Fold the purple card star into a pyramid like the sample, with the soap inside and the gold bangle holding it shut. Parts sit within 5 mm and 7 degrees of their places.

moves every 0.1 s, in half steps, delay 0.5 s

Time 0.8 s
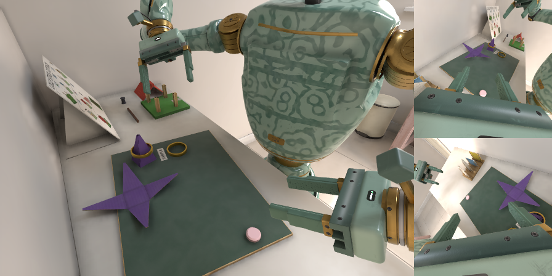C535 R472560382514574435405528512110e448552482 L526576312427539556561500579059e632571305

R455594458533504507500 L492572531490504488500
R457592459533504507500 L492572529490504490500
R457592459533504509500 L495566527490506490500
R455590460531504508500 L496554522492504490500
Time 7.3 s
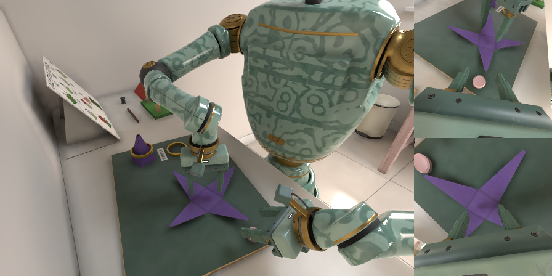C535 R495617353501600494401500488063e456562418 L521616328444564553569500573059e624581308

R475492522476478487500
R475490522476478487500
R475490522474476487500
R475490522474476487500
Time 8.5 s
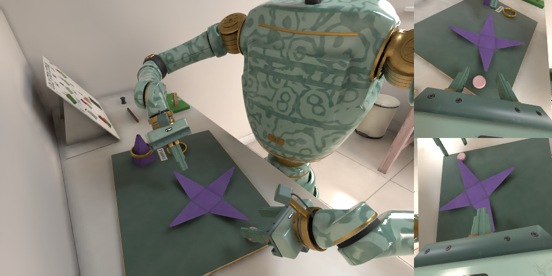C535 R480610365539581456419507441000e448568461 L521616328444564553569500573059e624581308

R494496509493492496500
R499496504496496497500
hold
hold
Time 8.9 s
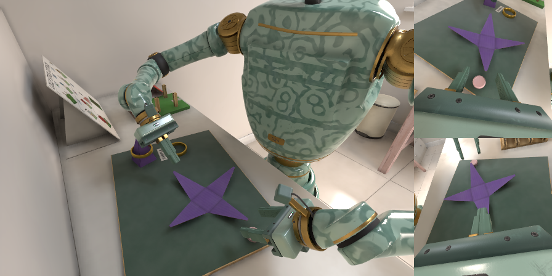C535 R475607370555568450431503428000e449569469 L521616328444564553569500573059e624581308

R500500500
hold
L500502500
L500514500
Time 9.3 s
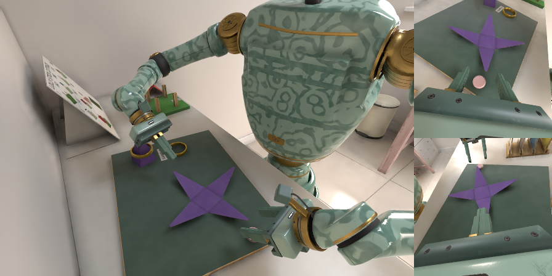C535 R473606372560562449436500423000e450570471 L521616328444564553569500573059e624581308

L502530498
L502538498
L501536496
L500522498
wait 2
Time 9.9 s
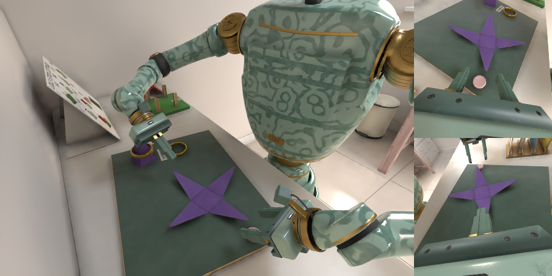C535 R473606372561561449436500423000e450570471 L521617328444564553569500573059e624582308

L500498500498500500470
L500498500
hold
hold
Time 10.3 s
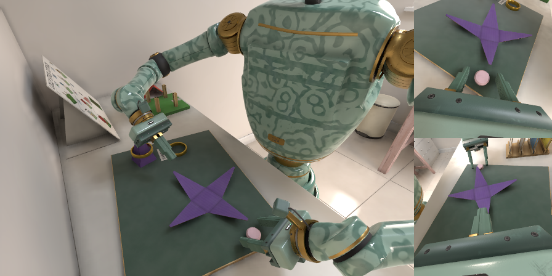C535 R473606372561561450436500423000e450570471 L522624327444564553569500572059e624584309

hold
L502498500500500500495
hold
hold
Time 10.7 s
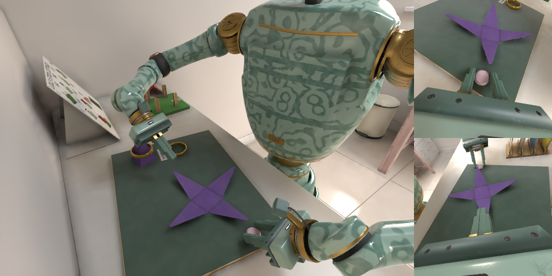C535 R473606372561561449436500423000e450570471 L521624327444564552569500573033e624584309

L500500502
L500496502
L500482500
L500462500
L500448502
L495442507
L480458520502500500500
L462480539502498500500
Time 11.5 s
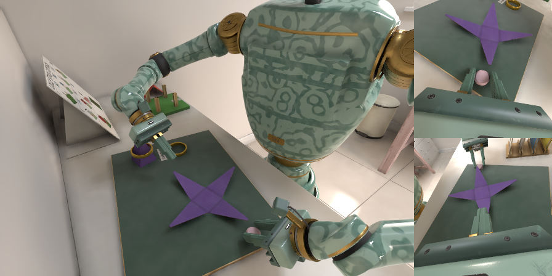C535 R473606372561561450436500423000e450570471 L522624327445565553569500572033e624584309

L444496558500496500500
L431498570500494500500
L426498575500494500500
L426498573500494502500
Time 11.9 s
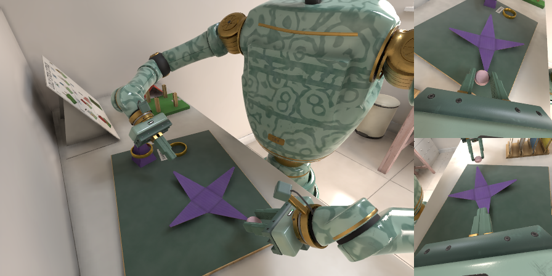C535 R473606372561561449436500423000e450570471 L521613328444565552569500573033e624580307

L434500564e430528525
L449506551500496500500
L469518533
L487528514
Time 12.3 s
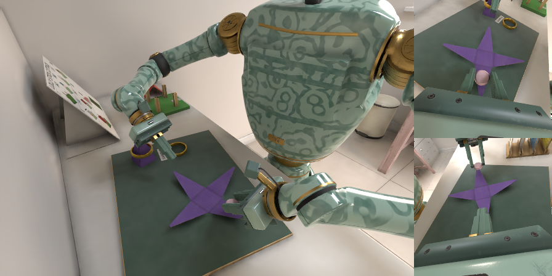C535 R473606372561561450436500423000e450570471 L508612341443565551567499574033e613584308

L497524504
hold
hold
L502500500
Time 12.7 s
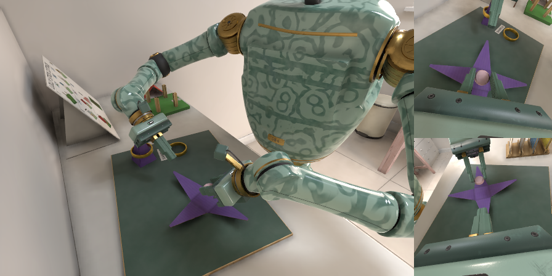C535 R473606372561561450436500423000e450570471 L495613353442564550565500576033e598589312

hold
hold
L500512500
L500526502
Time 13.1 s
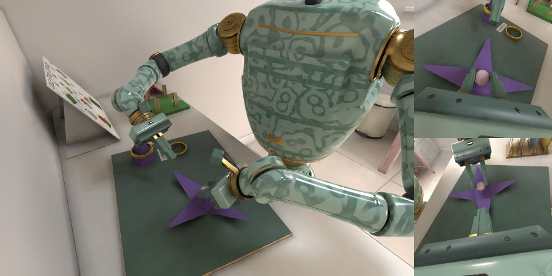C535 R473606372561561449436500423000e450570471 L494617354442564549564500576033e597591314

L499534504
L502530502
L502518502
hold
L500502500500502500500
hold
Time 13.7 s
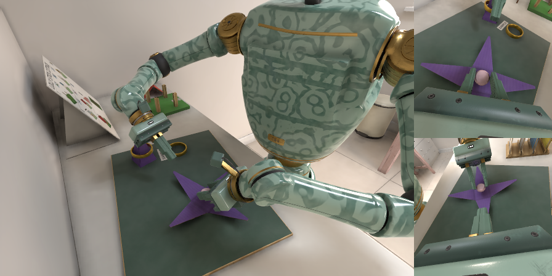C535 R473606372561561449436500423000e450570471 L494620354442564550565500576033e597592315

L500502500500500500500
L500502500500500500511
hold
hold
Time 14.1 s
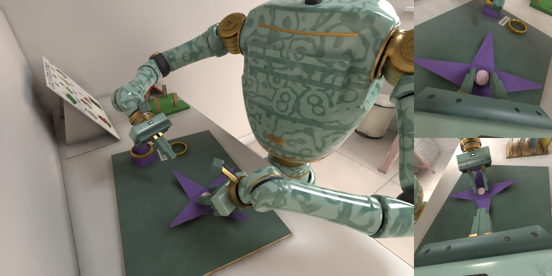C535 R473606372561561449436500423000e450570471 L494624354442564549565500576033e598594316

hold
L502496498
L507484493
R502500500 L511470484500498500460
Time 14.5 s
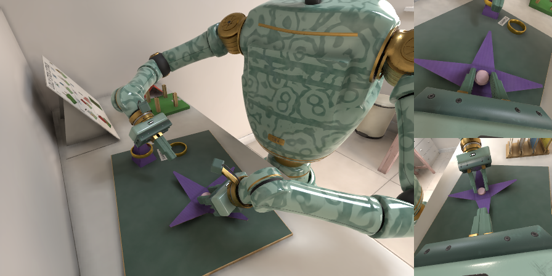C535 R473606372561561449436500423000e450570471 L494624354442564550565500576034e598594316

R512506492 L500470469502496502460
R524516482502500502500 L480478455503492505460
R539528469 L456484434505488507489
R551538457504500503500 L439486418506484509500
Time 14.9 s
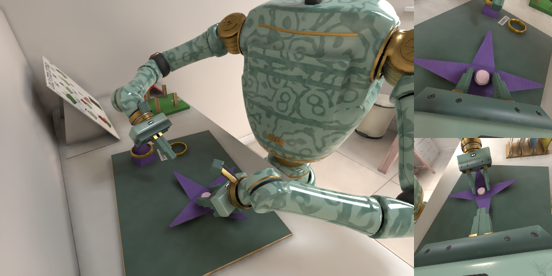C535 R473606372561561449436500423000e450570471 L494624354442564550565500576044e598594316

R560544453503502505500 L432486411506482509500
R560542453503502505500 L436488414506482509500
R551534461 L445488428504486509500
R536526471502500502500 L458492445505488507500
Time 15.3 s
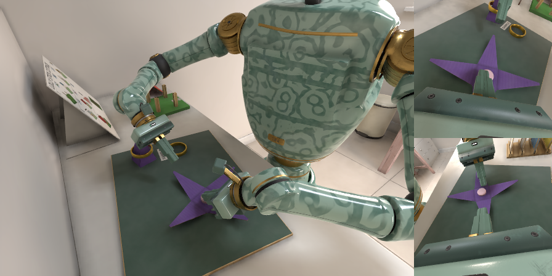C535 R475608370560562450436500423000e450571469 L494619348439563549563500578000e599591314

R519514485 L476494469
L492498488500496502500
hold
hold
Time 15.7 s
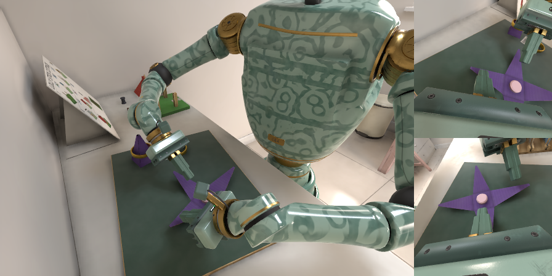C535 R487616361558565451436500424000e452577460 L480617330430556544553500585000e591589314

hold
R502514498 L500516502
R502526498 L500534502
R502530500 L500542502500498500500
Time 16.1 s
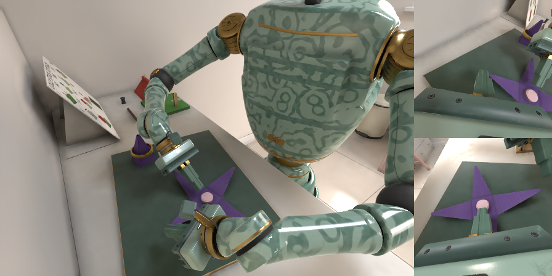C535 R492620357558565451436500423000e453580455 L474616322426553541549500587000e586588314

R500526502 L501538506
R502516502 L506524524e509522518
R502514502 L513508539
L517488538
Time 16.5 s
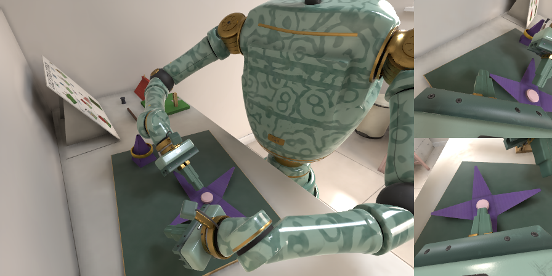C535 R492621357558565451436500424000e454580455 L474617322426553541548500588000e586589315

L522472531
L528458532
L533452539
L536452546
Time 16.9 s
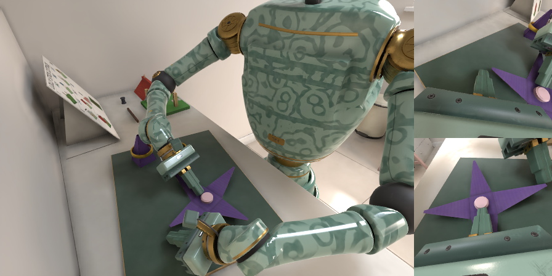C535 R492625356558565451436499423000e455582455 L475624325425553540548500588000e586592318

L537460550
L537472552
L538486554
L537500552
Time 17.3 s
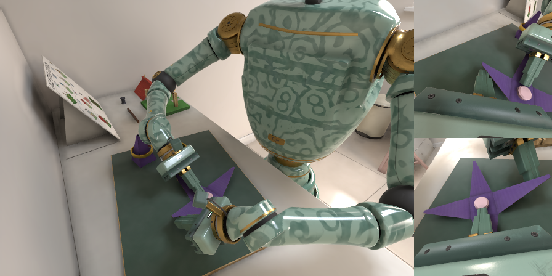C535 R492625356558564450436499423000e455582455 L479619332425553540547500588000e592594317

L538510542
L543508511
L544504482
L540502494500508500500
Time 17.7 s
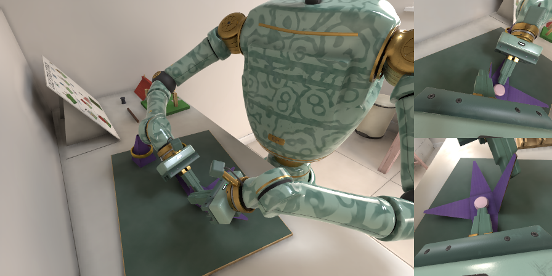C535 R492625356558564450436499423000e455582455 L487611342425553540547500588000e600594316

L535504527500516500500
L545508562500526500500
L561512583500532500500
L571512594500538500500
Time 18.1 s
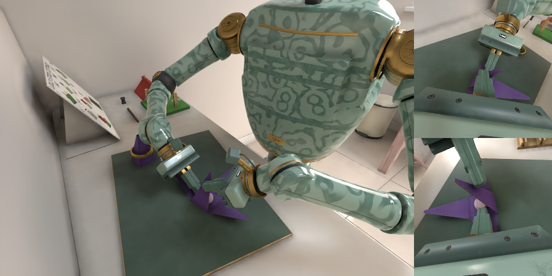C535 R492625356558564450436499423000e455582455 L496612350425553540547500588000e607596317

L571512596500538498500
L559512581500532498500
L544508558500524500500
L524504531500516500500
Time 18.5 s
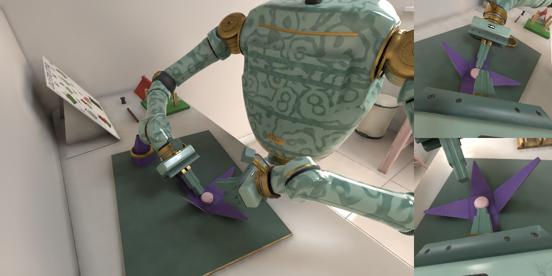C535 R492625356558564450436499424000e455582455 L505613355430553548556500583000e614594316

L510502512
hold
L500500500
hold
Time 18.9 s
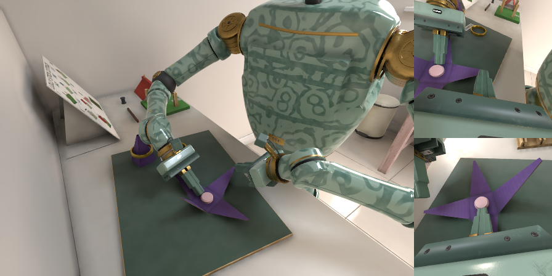C535 R492625356558564450436499423000e455582455 L519615374444553563575500566000e618595317

hold
hold
hold
L498502500
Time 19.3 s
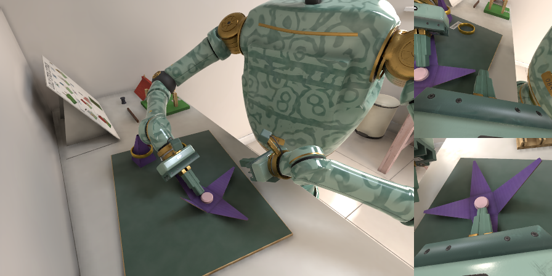C535 R492625356558564450436499424000e455582455 L522615378448553567579500561000e618595317

L498502498
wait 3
L498516502
L495534503
L495542503
L494540501
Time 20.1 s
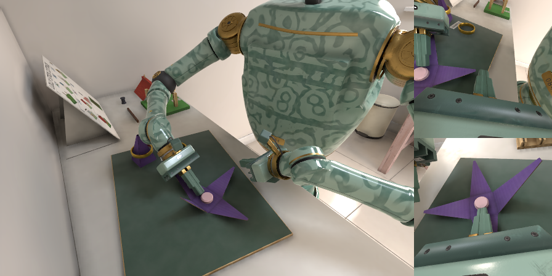C535 R492625356558564450436499424000e455582455 L522616378448553567579500561000e618595317

L477524491
L461506482
L462486476
L473470474
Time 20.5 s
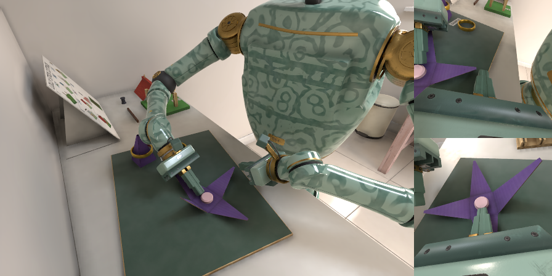C535 R492625356558564450436499424000e455582455 L522620378448553567579500561000e618596318

L474458468
L467452461
L458454455
L454460454e460484488
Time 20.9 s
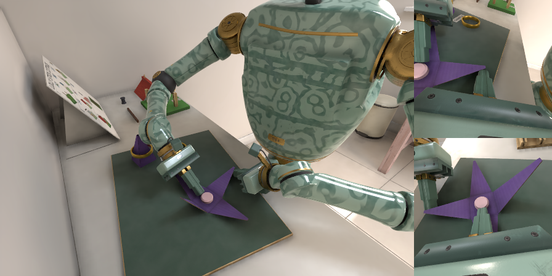C535 R492625356558564450436499424000e455582455 L516624376448553567579500561000e615597319

L452472454
L452484456
L454500454
L464510454500500500500
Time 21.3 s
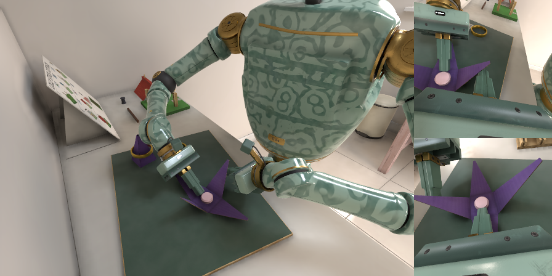C535 R492625356558564450436499424000e455582455 L510615369448553567579500561000e609594315

L496508456
L527504458
L540504463500496500500
L537504467502492502500
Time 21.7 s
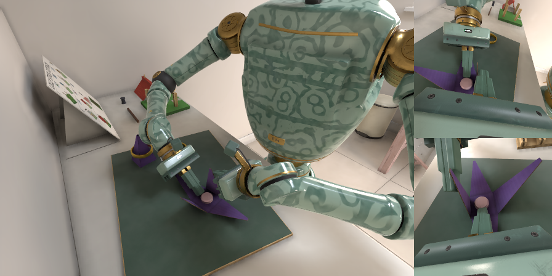C535 R492625356558564450436499424000e455582455 L500610359448553567579500561000e601590313

L545508458504488503500
L558510446505484503500
L568514436505482505500
L566512436505482505500
